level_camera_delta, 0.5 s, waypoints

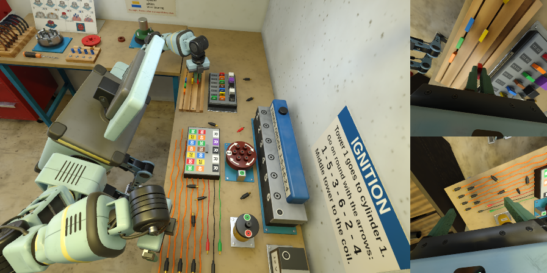R -80 644 138, 0 100 0, 17 0 99, 110. L 7 816 964, 0 100 0, 94 0 33, 8. Base. Camera 912, 5 81 58, 100 -6 0

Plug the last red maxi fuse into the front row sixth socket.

R500500500 L581502454500383499492 B499500500
